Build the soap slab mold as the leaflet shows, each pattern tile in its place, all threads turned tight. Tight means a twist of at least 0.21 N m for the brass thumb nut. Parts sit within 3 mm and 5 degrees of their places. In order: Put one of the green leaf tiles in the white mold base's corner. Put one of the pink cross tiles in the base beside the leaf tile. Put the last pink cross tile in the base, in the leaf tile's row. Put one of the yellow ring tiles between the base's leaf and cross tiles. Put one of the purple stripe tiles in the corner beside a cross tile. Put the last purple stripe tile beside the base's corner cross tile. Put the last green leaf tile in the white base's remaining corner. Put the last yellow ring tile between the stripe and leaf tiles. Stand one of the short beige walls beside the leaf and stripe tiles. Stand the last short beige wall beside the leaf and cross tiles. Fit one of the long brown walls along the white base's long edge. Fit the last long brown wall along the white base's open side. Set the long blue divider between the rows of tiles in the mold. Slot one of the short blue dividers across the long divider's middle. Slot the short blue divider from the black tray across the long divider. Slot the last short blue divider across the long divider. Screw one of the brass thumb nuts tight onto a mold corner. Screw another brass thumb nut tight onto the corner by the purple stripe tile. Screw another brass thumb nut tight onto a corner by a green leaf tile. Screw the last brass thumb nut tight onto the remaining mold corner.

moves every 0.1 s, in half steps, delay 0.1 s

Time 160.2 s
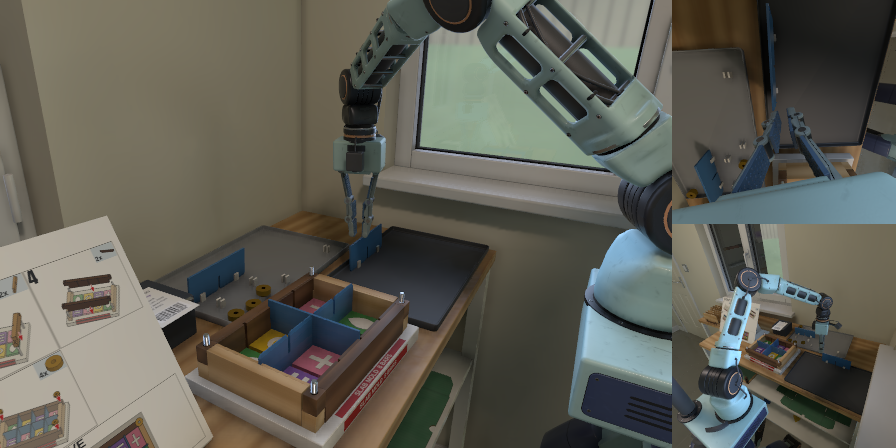C520 R515585483504600500595496470014e538480407

R510506549503522500500
R504502522503512500500
R502500507
R500500500
hold
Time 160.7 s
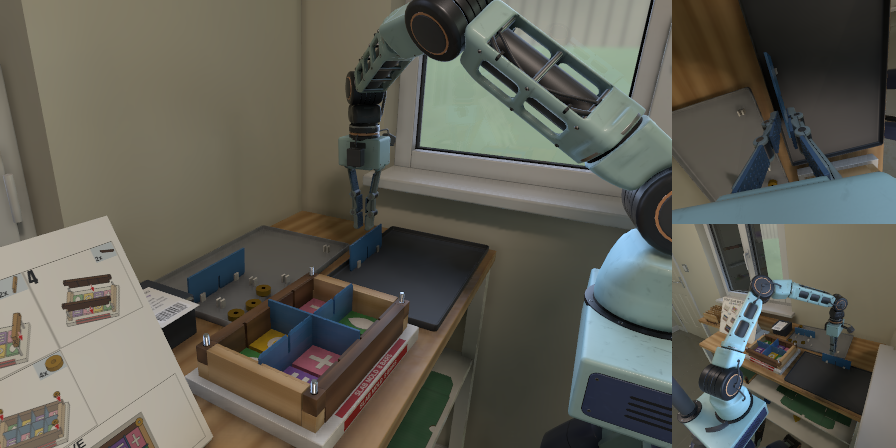C520 R517586495504600499587496451014e536487415

hold
hold
R497516500
R497534500
R500538500499500499500
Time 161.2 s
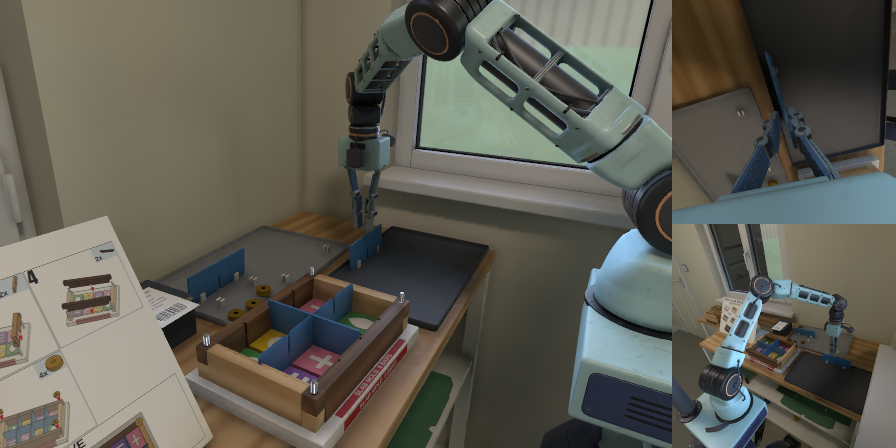C520 R517587495504600499587496452014e536487415

R500532500
R500530500
R500526500
R500514500
hold
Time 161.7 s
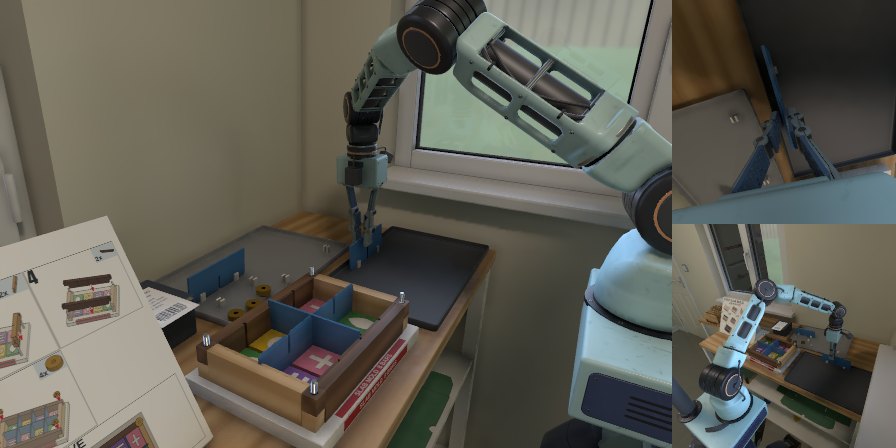C520 R517596495505600499587495452014e534491417

hold
R500500500500500500486
hold
hold
hold
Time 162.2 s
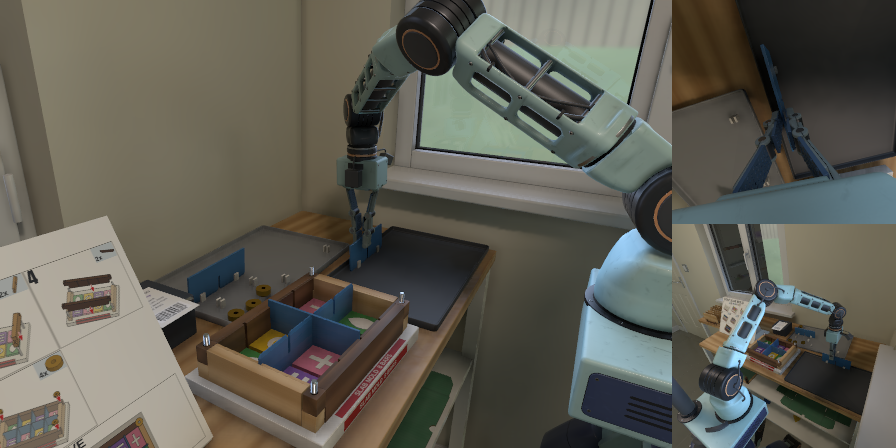C520 R517597495505600499587495452004e534492418

hold
hold
R500476500
R500452497500498500500
R497428479501488501500
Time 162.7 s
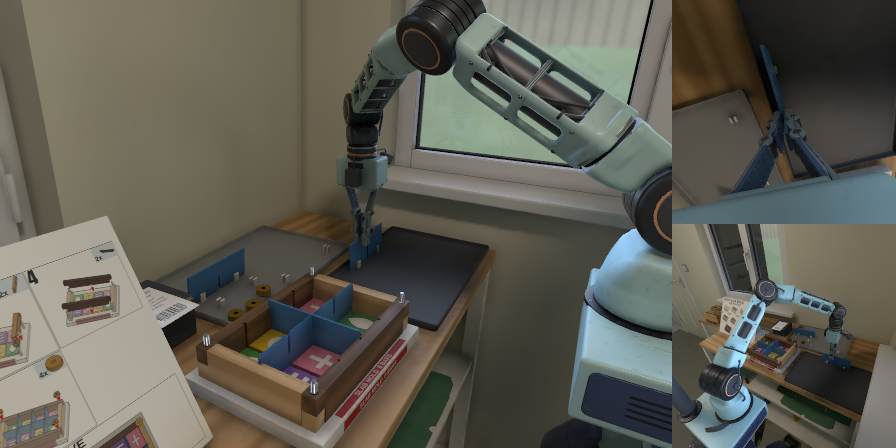C520 R517595495505600499587495452003e534491417

R493420454501476501500e520446448
R489438420500458500500
R485462395500444500500
R484474383500438500500
R485476379499436501500
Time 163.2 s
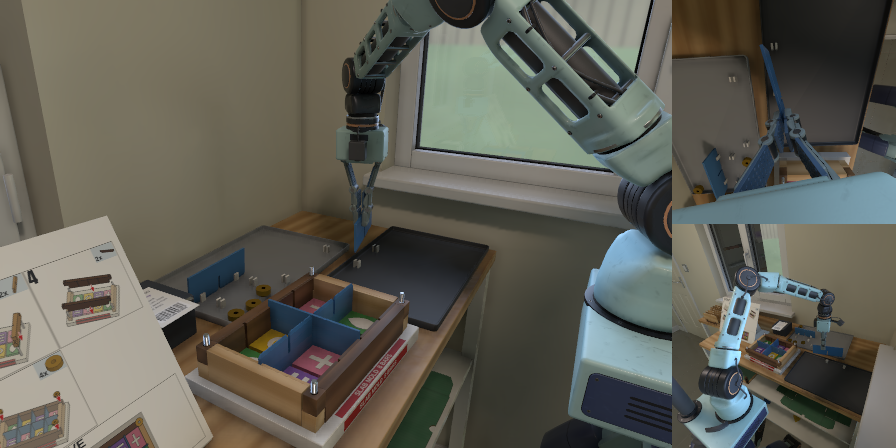C520 R515579479503600501598497479003e541475402

R485478382497436500500
R484478380497436500500
R484478380497436500500e561458450
R485476385497438500500e559464459
R484476380497436500500
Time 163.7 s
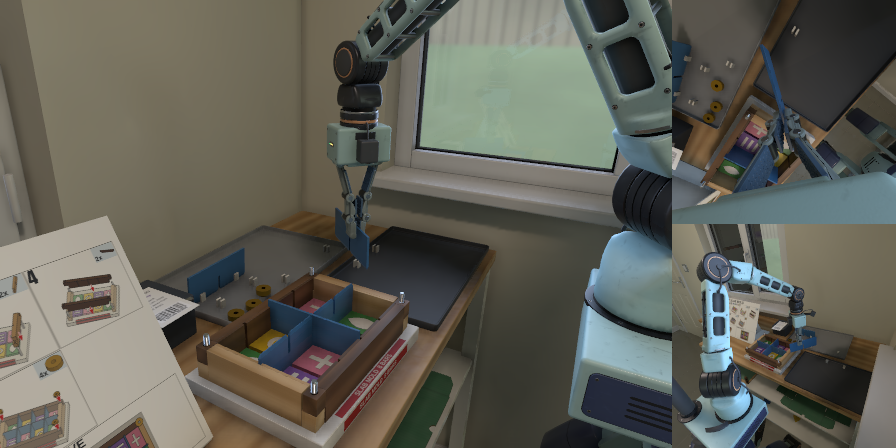C520 R510572446501600502592498539003e558460385

R485478382497438500500
R486488390497440500500
R486500404497446500500
R493522439497468500500
R496534475497490500500
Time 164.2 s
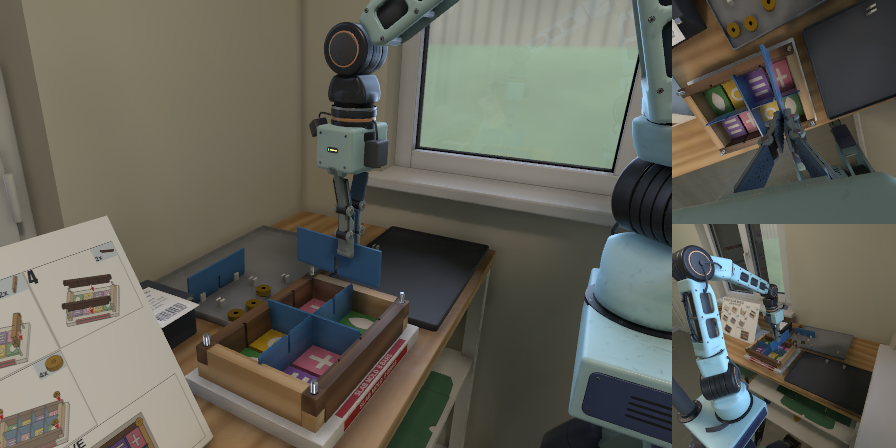C520 R506569416500600501556499583003e572454379

R498526496
hold
R501500501
hold
hold
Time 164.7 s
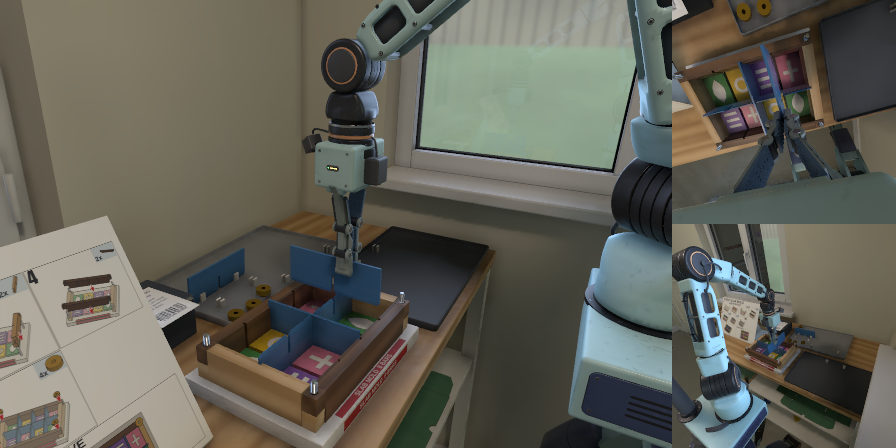C520 R505574412500600500552500586003e570455378

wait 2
R500502500
R500508500
R500512500
R501512501
R501510501
R500510500
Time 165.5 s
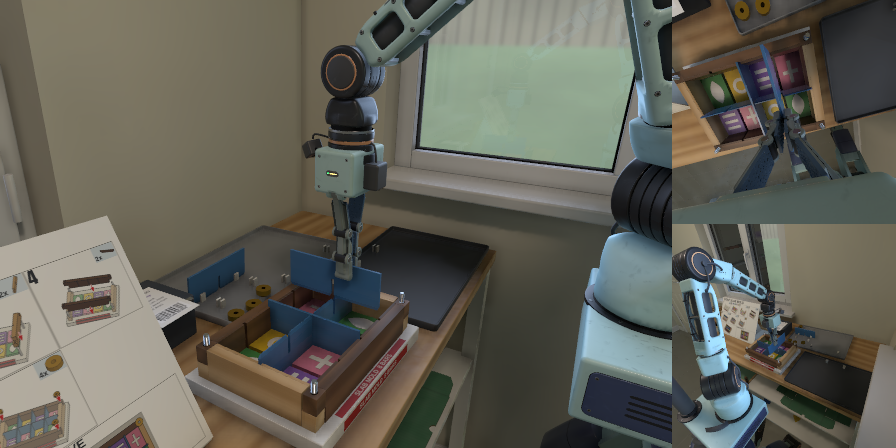C520 R506576413500600500552500585003e569455378

R500510500
R500512500
R500512500
R499510499
R499510499
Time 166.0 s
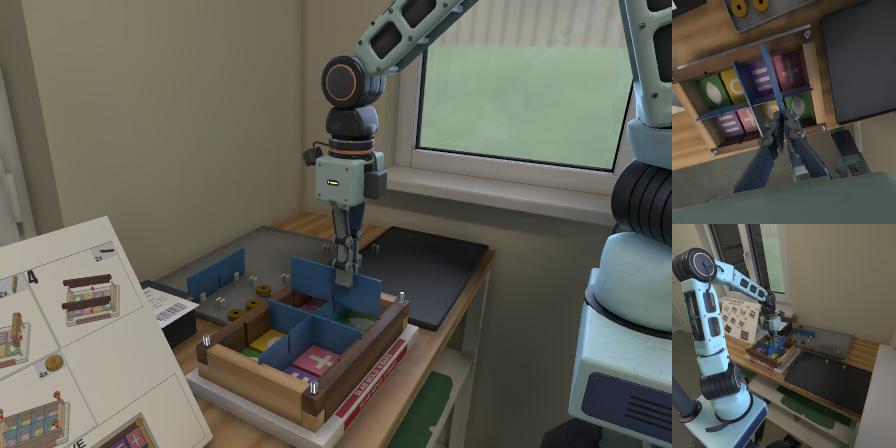C520 R506579413500600500552500585003e567456378

R500512500
R500510500
R500510500
R500512500
R500512500
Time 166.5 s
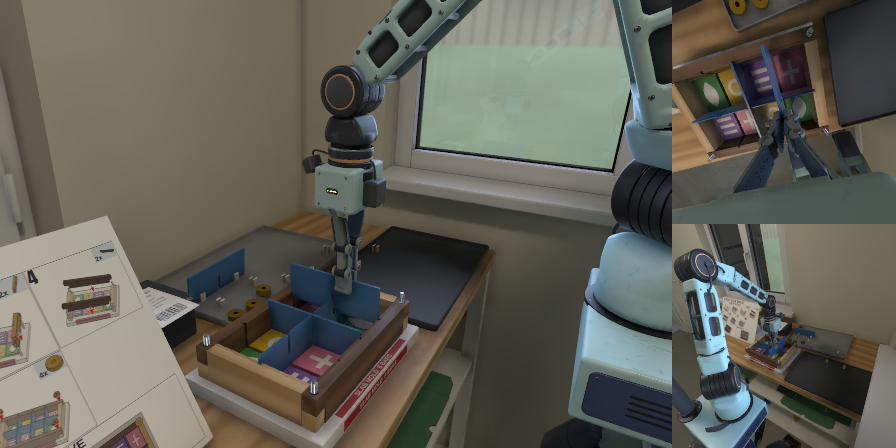C520 R505582413500600500552500585003e565457378

R500510500
R500510500
R500508500
hold
hold
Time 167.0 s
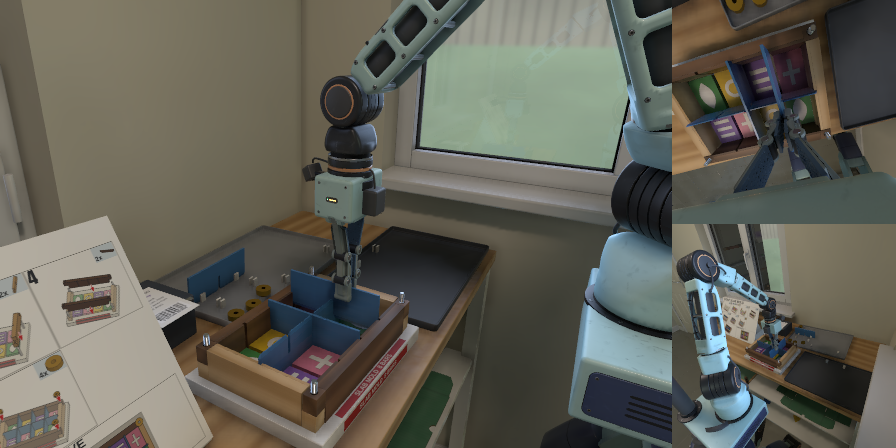C520 R505585413500600500552500585003e563458378

hold
R500512500
R500524500
R500524500
R500518500e487508494
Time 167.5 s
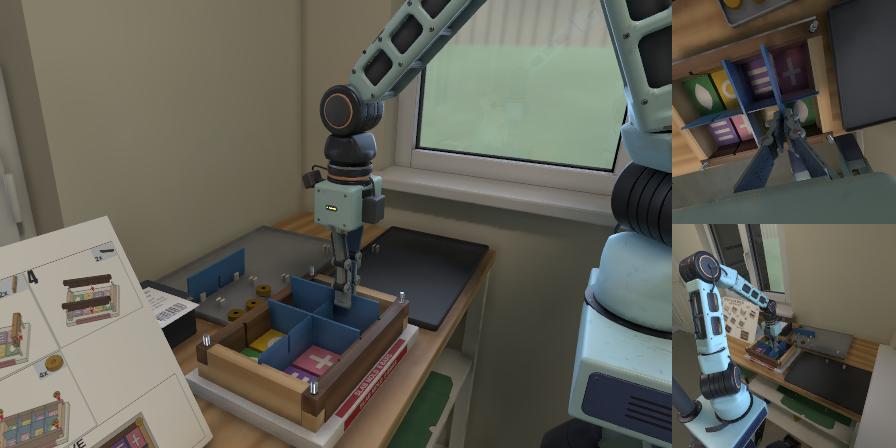C520 R505588413500600500552500585003e561459378

R500516500
R500516500
hold
R500502500
hold
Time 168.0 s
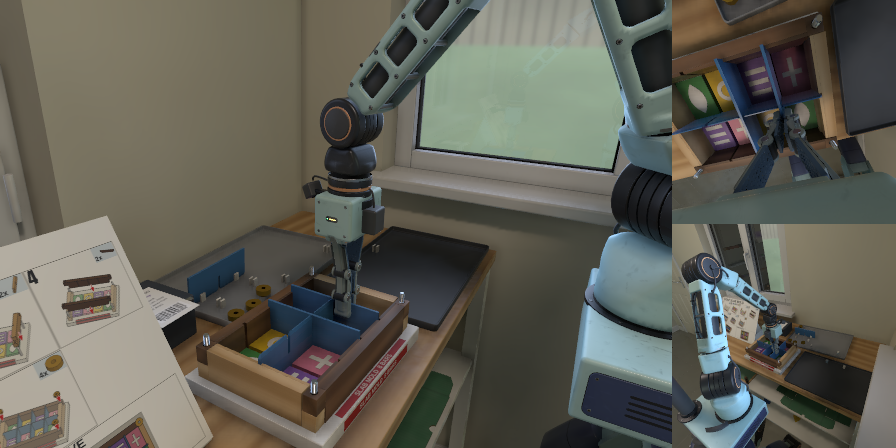C520 R505591413500600500552500585003e558461377

hold
R500500500500500500510
R500500500500500500508
hold
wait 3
R500478500
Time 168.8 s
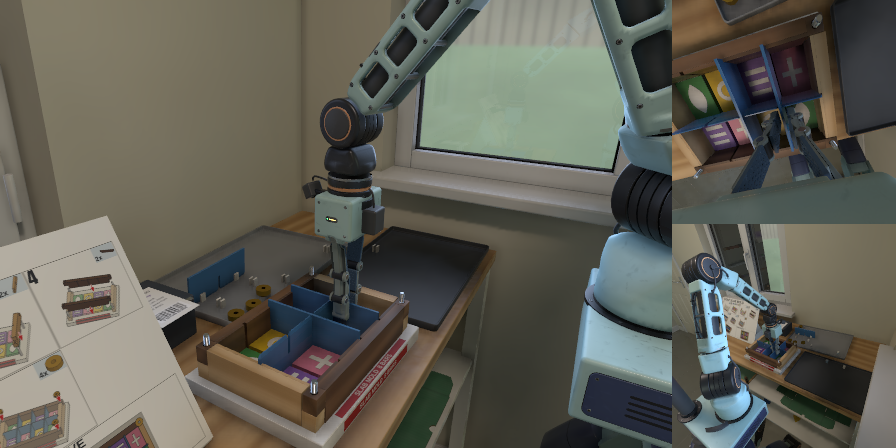C520 R505591413500600500552500585014e558461377

R495456503500504500500
R474450517499518501500
R446460533499534501500
R422478551500550500500
R408498557499560501500
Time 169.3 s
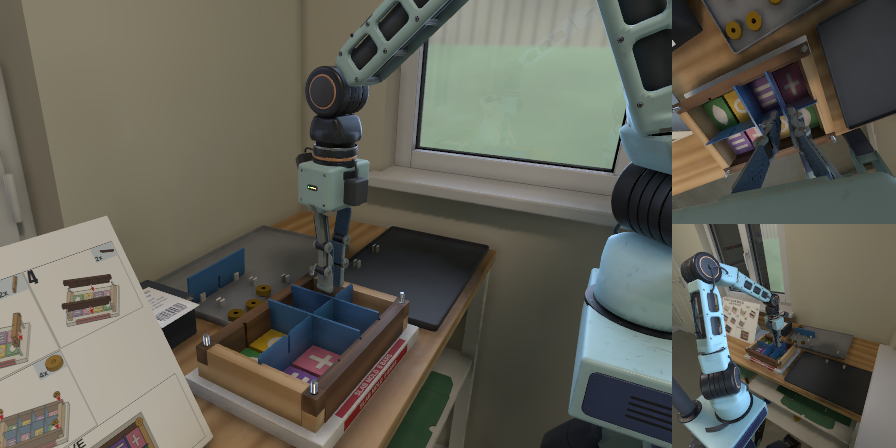C520 R497581418499600500567501575014e559460377

R400508563499566501500
R403510563499566501500e414572512
R403510563500566503500
R401510565500566506500
R403508563500566506500
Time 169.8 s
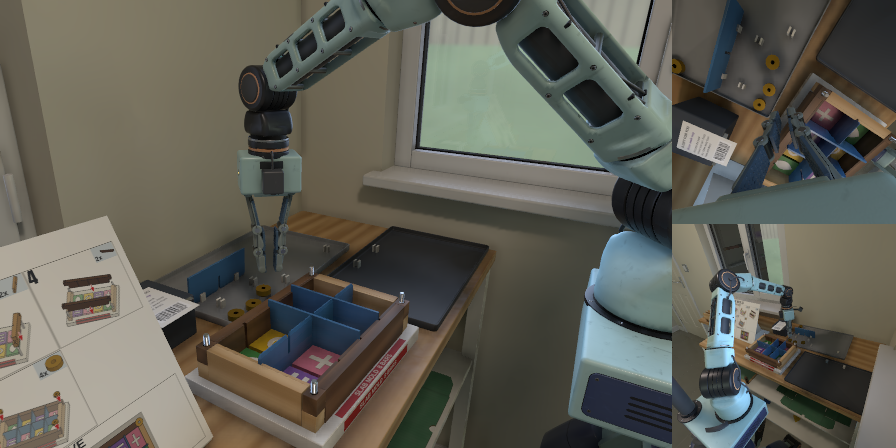C520 R471583435498600500598502522014e536478381

R401508565502566504500
R404508562502562504500
R414506557502558504500
R432504546502546504500
R453506531502530504500
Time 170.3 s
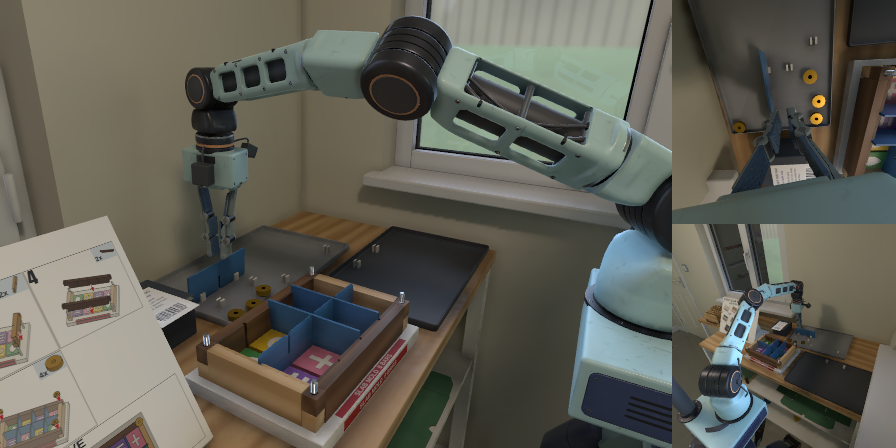C520 R446585451497600503594503465014e521504397

R475500515502518504500
R492500506500506503500
hold
hold
hold
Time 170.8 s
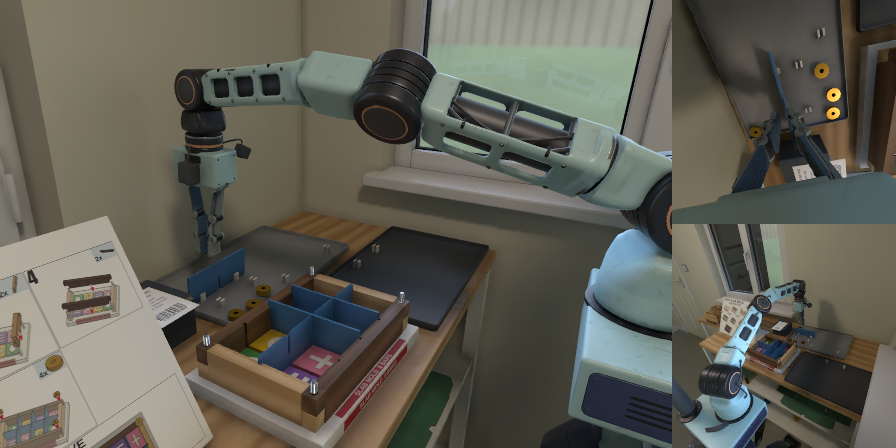C520 R442585454496600503589505455014e519513405

hold
R500518500
R500536500
R500542500
R500534500
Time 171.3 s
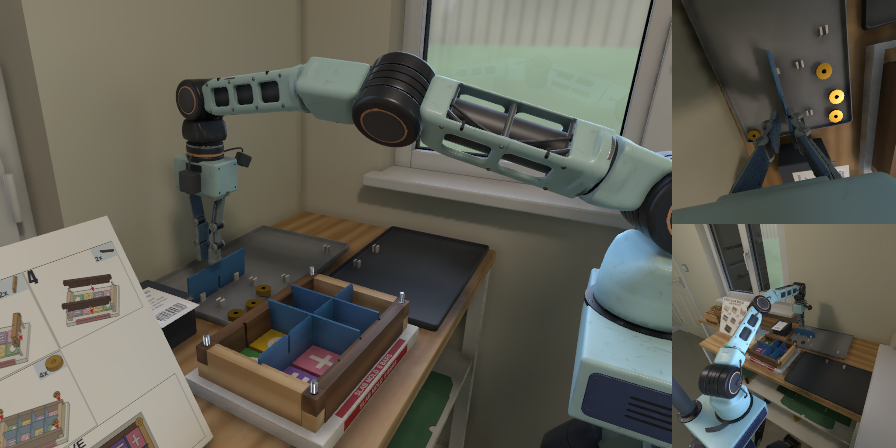C520 R442590454496600503589505455014e519514404

R499530499
R499526499
R500518500
hold
hold
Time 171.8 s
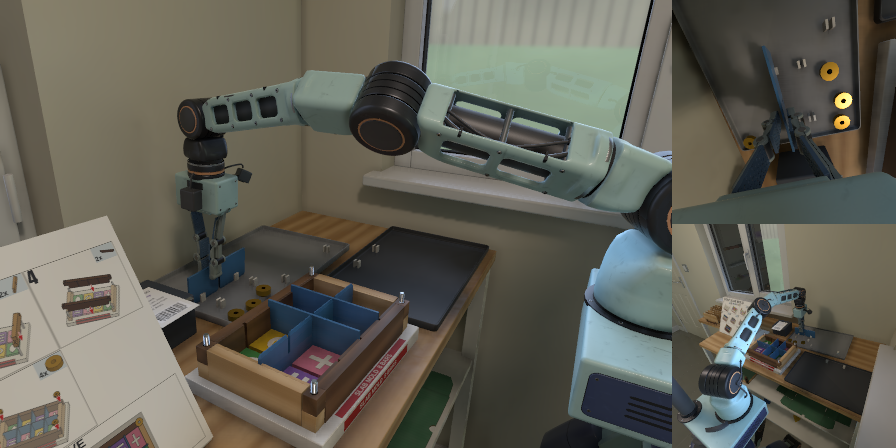C520 R442597454496600503589505455014e518516404

R500498500499500501486
hold
R500500500500500500500
hold
hold
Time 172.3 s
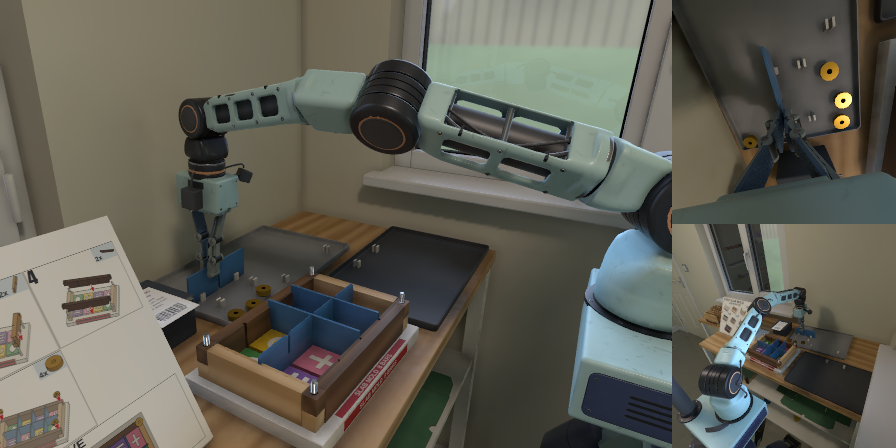C520 R442597454495600503589505455003e518516404

hold
R500478500
R503454497500498500500
R513428482500490500500e508454473
R525420463500478500500
R545434435501460499500
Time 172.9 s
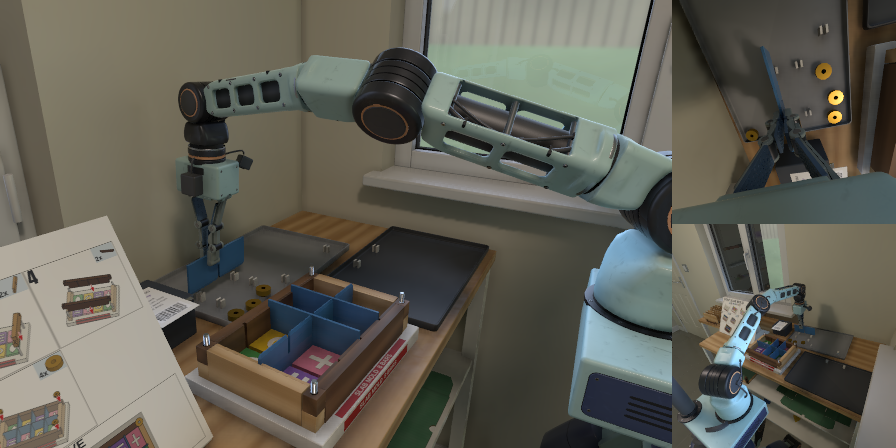C520 R443588452495600502591505458003e519511402

R563462415501444496500
R571476403501436496500
R571478403500438494500
R571478403500438494500
R570476401498436496500e568428445
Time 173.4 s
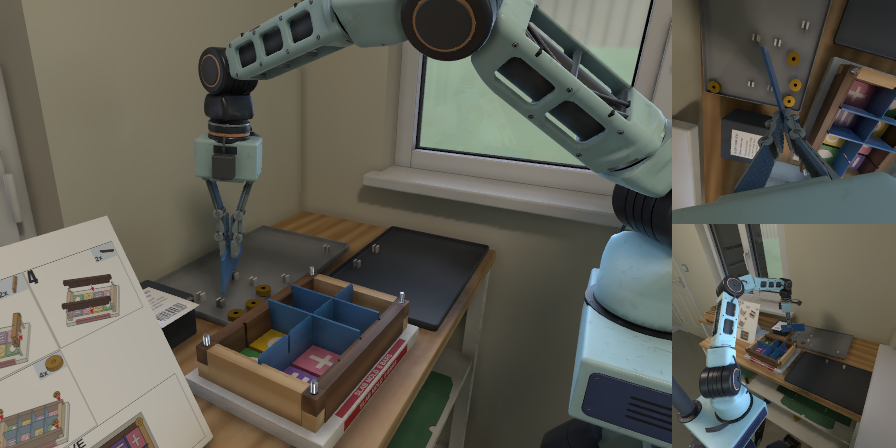C520 R459576430495600501600505506003e531484380

R570476404500438497500
R571478403501438496500
R570476404501438496500
R567478407501438496500
R566488412501440496500
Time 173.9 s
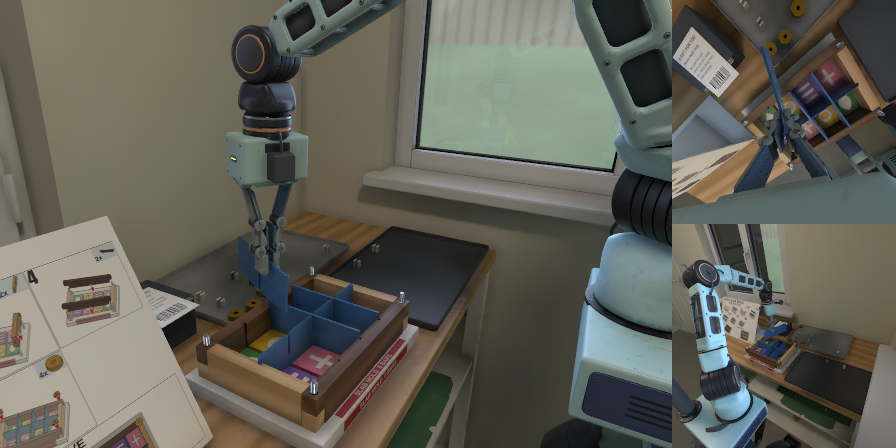C520 R478570404497600500579502561003e553465369

R555500423501448496500
R533520452500468497500
R512534481
R503526497
R500508500
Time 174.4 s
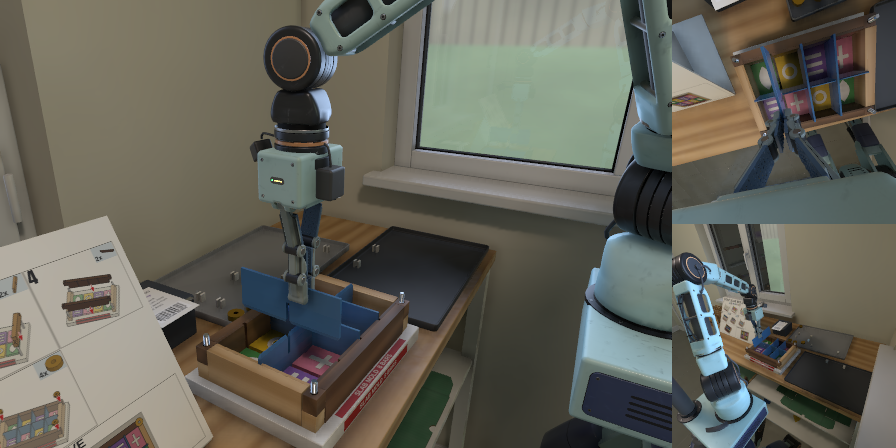C520 R490572387500600500551500586003e564459367

hold
hold
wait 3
R500502500
R497506500
R496510502
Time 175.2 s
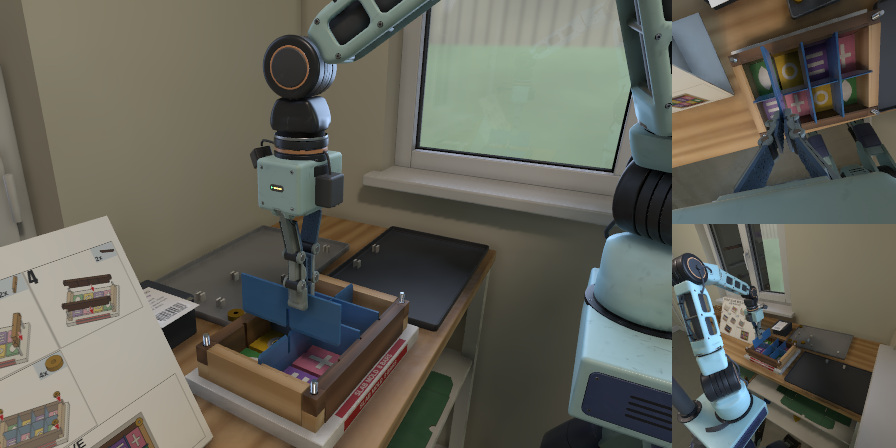C520 R490574387500600500552500585003e563459367

R496512502
R497512500
R500510500
R501510499
R501510499
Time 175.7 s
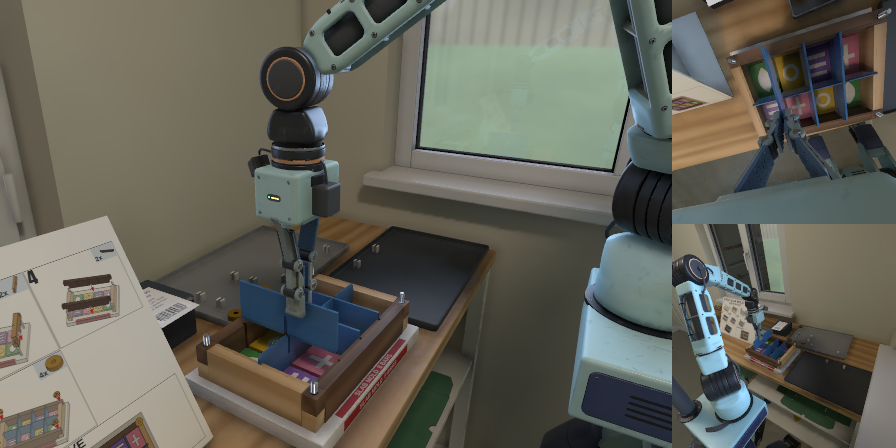C520 R489577387500600500552500585003e561460367

R500512500
R500512500e495506490
R500512500
R500510500
R500510500
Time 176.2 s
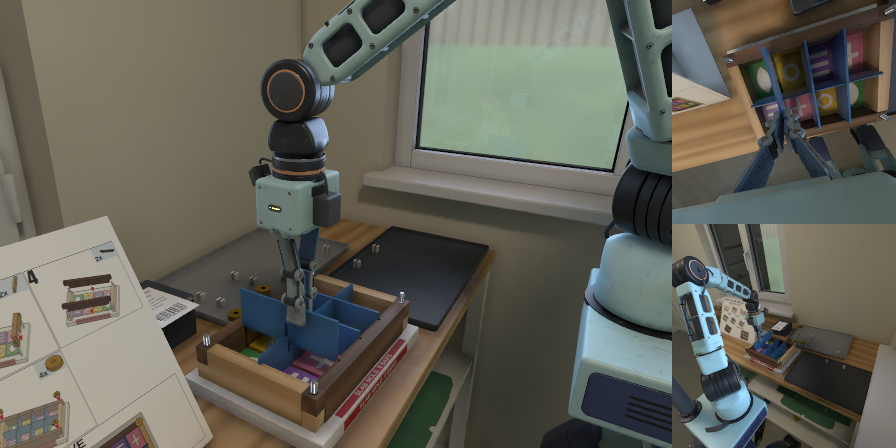C520 R489580387500600500552500585003e560462365

R500510500
R500512500
R500512500
R500512500
R500510500
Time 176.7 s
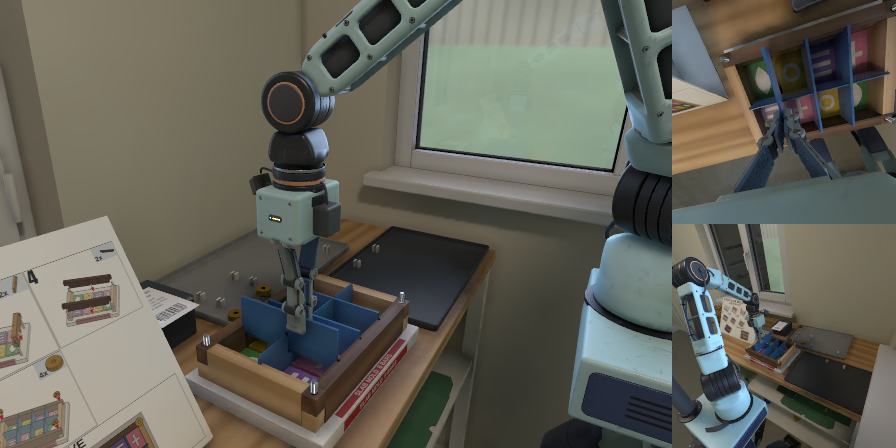C520 R489583387500600500552500585003e558463365

R500508500
hold
hold
hold
R499512499
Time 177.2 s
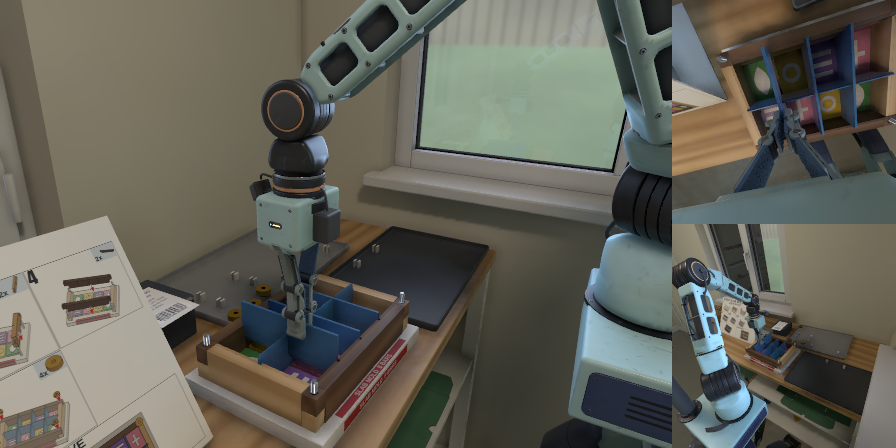C520 R489585387500600500552500585003e557463365

R499524499
R500524500
R500518500
R500516500
R500514500
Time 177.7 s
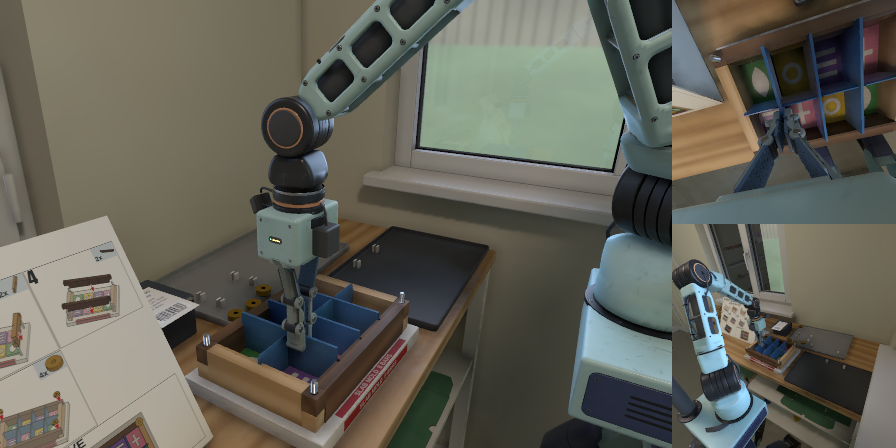C520 R489590387500600500552500585003e554465364

R500508500
hold
hold
R500502500500500500510
R500502500500500500508
hold
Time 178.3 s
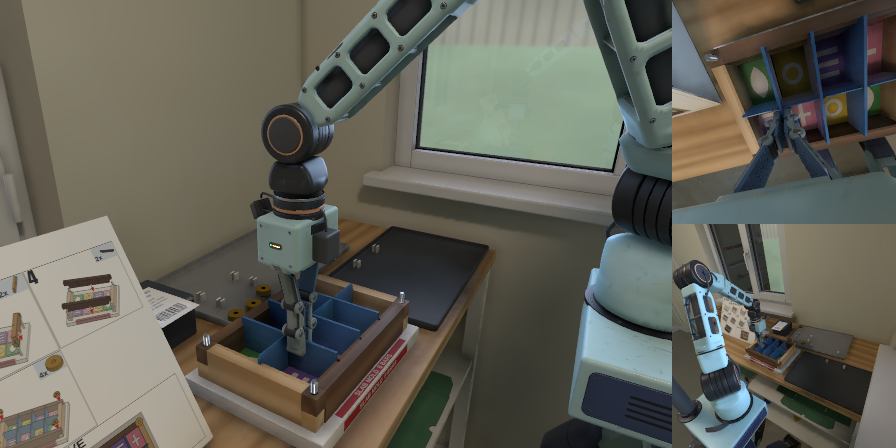C520 R489591387500600500552500585003e553466364

hold
hold
hold
R500476500
R497454506500496500503
R488448537500478500500
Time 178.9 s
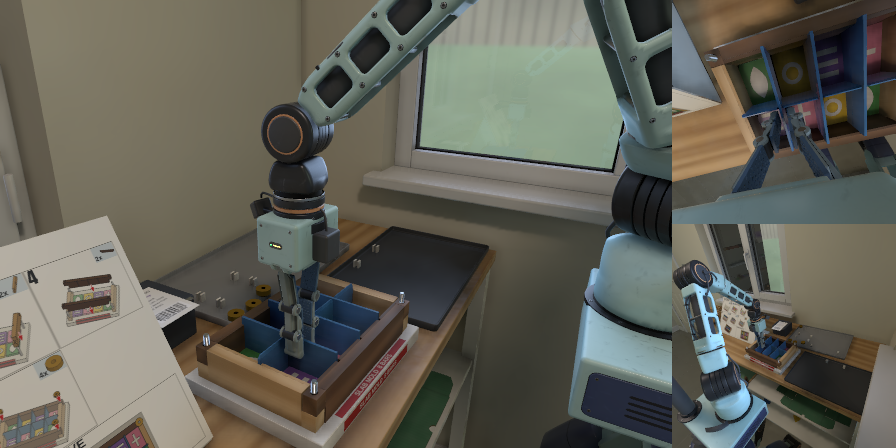C520 R489590387500600500552500585014e554465365

R474456574500456500507
R464474602500438500500
R462496611500430500504
R461504615500428500500
R464504615501428501505e458530562
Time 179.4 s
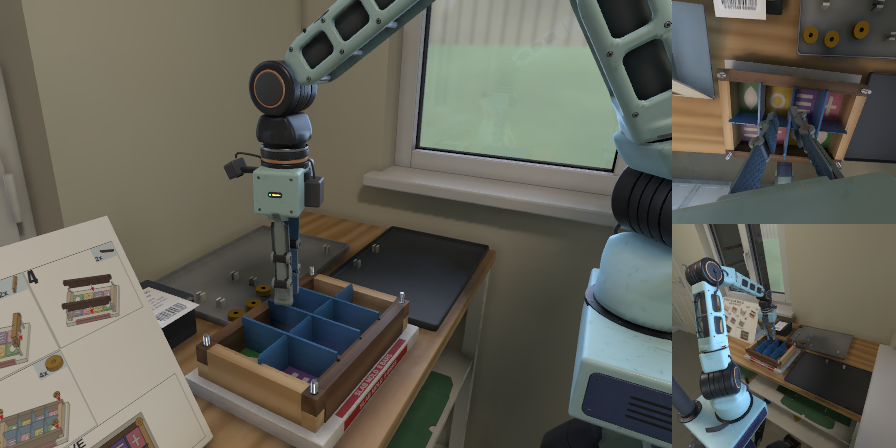C520 R482580408500600500510500599025e551465377

R462502617500428503500e460534566
R461504615500428503504
R461506615501426501500
R462514611501428501500
R468542595501442501500
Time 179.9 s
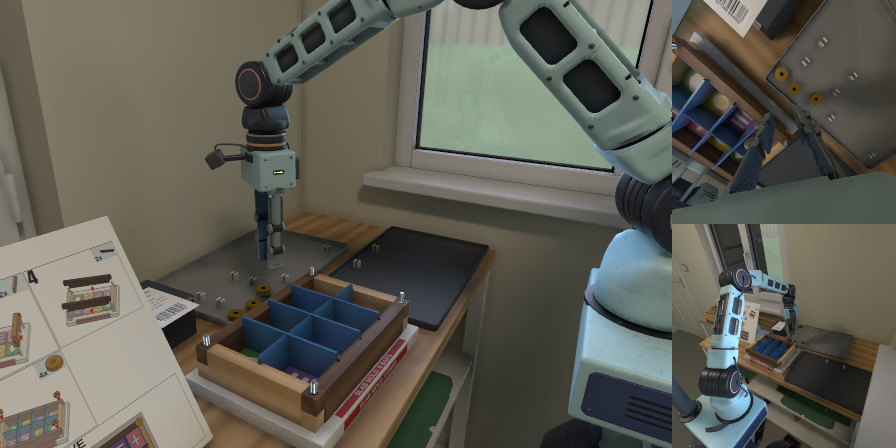C520 R472582440501600500445501583034e539476397

R478568569500460503500
R486570536500476503500
R495552509503492503503
R498526496503500503500
hold
